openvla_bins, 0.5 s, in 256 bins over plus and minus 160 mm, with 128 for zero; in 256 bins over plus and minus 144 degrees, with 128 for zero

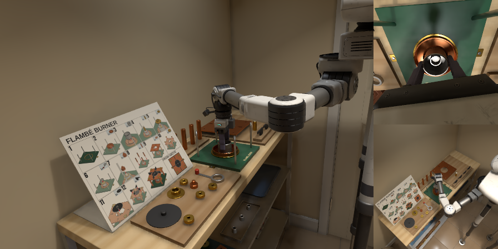R 164 84 1074, 10 95 31, 41 -32 85, 56. Base. Camera 482, -10 -95 -31

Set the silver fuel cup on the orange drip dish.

128 129 128 128 128 128 159 128 128 128
